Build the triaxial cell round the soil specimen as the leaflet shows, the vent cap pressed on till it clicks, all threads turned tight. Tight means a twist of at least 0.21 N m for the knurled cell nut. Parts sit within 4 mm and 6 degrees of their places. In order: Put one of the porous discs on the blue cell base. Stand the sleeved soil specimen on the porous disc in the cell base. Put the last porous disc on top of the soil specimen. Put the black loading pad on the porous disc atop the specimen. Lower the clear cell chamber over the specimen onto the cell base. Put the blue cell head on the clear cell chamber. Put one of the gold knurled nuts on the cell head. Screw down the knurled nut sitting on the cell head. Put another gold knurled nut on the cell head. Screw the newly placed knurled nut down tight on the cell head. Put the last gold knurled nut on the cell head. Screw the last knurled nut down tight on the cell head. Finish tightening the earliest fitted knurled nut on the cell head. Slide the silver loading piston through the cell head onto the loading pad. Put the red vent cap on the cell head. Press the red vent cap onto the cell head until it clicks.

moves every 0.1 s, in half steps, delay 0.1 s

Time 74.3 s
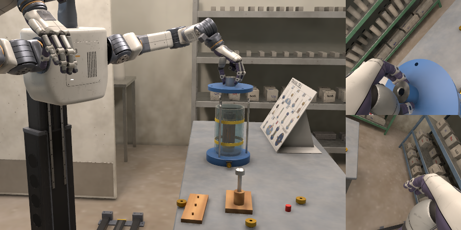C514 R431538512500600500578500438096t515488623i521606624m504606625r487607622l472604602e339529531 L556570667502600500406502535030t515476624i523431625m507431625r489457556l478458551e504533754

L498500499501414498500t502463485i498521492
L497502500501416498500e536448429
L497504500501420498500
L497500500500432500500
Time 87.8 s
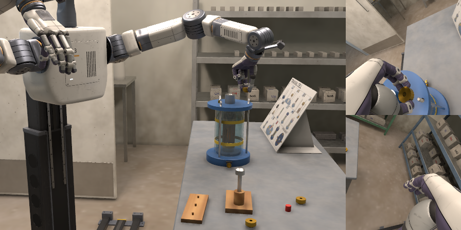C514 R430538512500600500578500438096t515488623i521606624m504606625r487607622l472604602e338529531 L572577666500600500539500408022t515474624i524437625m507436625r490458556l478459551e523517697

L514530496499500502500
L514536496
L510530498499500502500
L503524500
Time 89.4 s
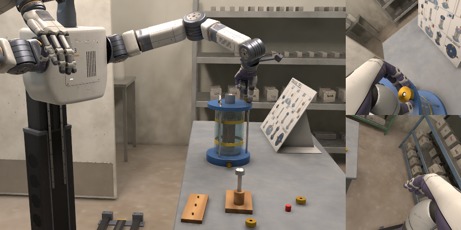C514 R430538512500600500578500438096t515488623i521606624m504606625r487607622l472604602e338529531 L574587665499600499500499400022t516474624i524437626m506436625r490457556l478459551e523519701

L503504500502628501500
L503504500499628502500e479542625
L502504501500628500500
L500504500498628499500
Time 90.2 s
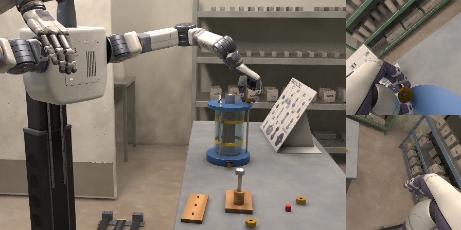C514 R430538512500600500578500438096t515488623i521606624m504606625r487607622l472604602e338529531 L574587665499600502401499514022t516474624i524437625m506437624r490457556l478459551e514529740

L500504500498604499500
L502504501498596499500
L502504501498592499500
L503504500498592499500
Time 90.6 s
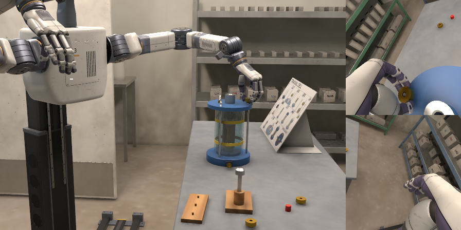C514 R430538512500600500578500438096t515488623i521606624m504606625r487607622l472604602e338529531 L574587665500600502430499571022t516474624i525437625m506436625r490457556l478459551e509534748

L501502498498594499500
L501504498499596502500t498489497e529516461
L501504498499604502500
L500504500499614502500
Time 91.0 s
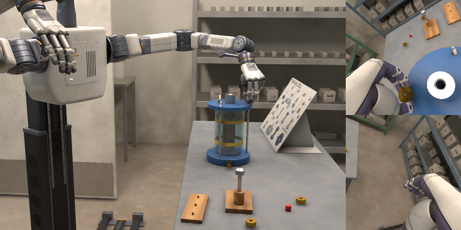C514 R430538512500600500578500438096t515488623i521606624m504606625r487607622l472604602e338529531 L574587665501600501475499597022t516474624i525437625m506436625r490457556l478459551e512535744

L500502500500622500500
L501504498500626500500e553498376
L501504498500628500500
L500504500499626502500e539494352
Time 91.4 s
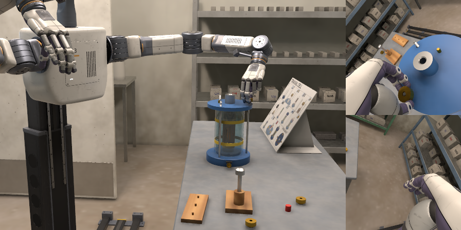C514 R430538512500600500578500438096t515488623i521606624m504606625r487607622l472604602e338529531 L574587665502600500557499582022t515473624i525437625m506436625r490457556l478459551e521537728

L498504499500608503500
L500502497502584501500
L500502497502550501500
hold
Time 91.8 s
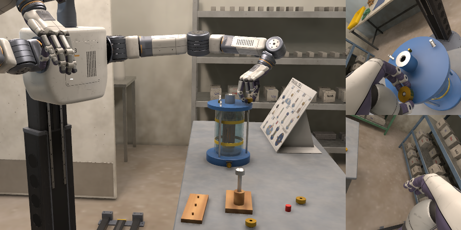C514 R431538512500600500578500438096t515488623i521606624m504606625r487607622l472604602e338529531 L574587665501600499595499532022t515473624i525437625m506436625r490457556l478459551e526536705

hold
L500502497500502500500
hold
hold
L500502497500496500500t500494499i499503499m500502499
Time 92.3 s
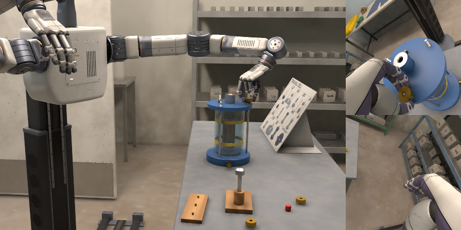C514 R431538512500600500578500438096t515488623i521606624m504606625r487607622l472604602e338529531 L574587665501600499596500527022t515473624i525437625m506436625r490457556l478459551e526537701

L500502497500488500500t500499500i500501500m500501500
L500502497500468500500t500502500i500498500m500498500
L500502497500442500500t500504500i500496500m500496500e492496568
L500502500500414500500i500496500m500496500
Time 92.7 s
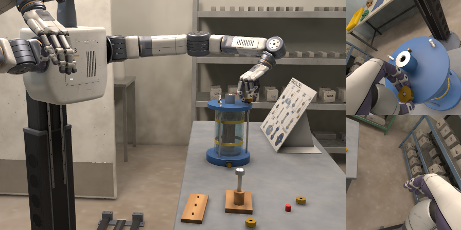C514 R430538512500600500578500438096t515488623i521606624m504606625r487607622l472604602e338529531 L574587665501600499592499539026t515476624i525435625m506435625r490457556l478459551e526537704

L500500503500394500500m500497500
L500498503499382502500t501500500i500496500m500497500r500501502l500501501e457496637
L500496503497378500500t500499500
L500498500497378500500i499497500r500502506l501502505
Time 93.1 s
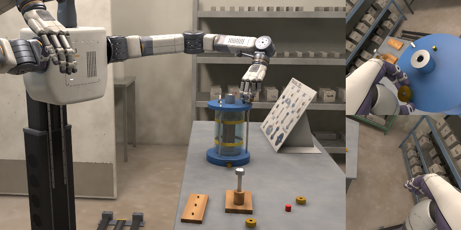C514 R431538512500600500578500438096t515488623i521606624m504606625r487607622l472604602e339529531 L574588665501600501547499588032t515478624i525431625m506430625r490458557l478459552e522536724

L498498499498380499500t500500501r500501504l501501504
L498498499498388499500m501499500
L500498500498398499500r500500502l500500502e461496558
L500498500498406499500r500500502
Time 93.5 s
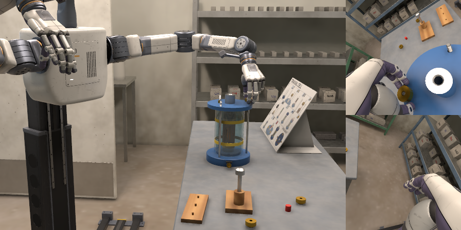C514 R431538512500600500578500438096t515488623i521606624m504606625r487607622l472604602e339529531 L574587665500600501474499597034t515478625i524429625m506429625r490459562l479461556e512537744

L501500498498406499500r500500502l500500502
L500500497498406499500r500500502
L501500498500404500500r500500502l500500502
L503498500500400500500
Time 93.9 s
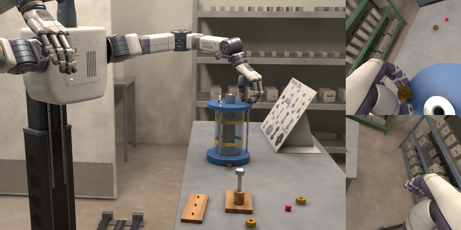C514 R431538512500600500578500438096t515488623i521606624m504606625r487607622l472604602e338529531 L574588665500600501424499565034t515478625i524429625m507429625r490459564l478461558e509536749

L503498500500396500500r500501501l501500501e524480463
L503500500498388499500r500501501l501500501
L503500500500382500500
L501500498500378500500e547470407
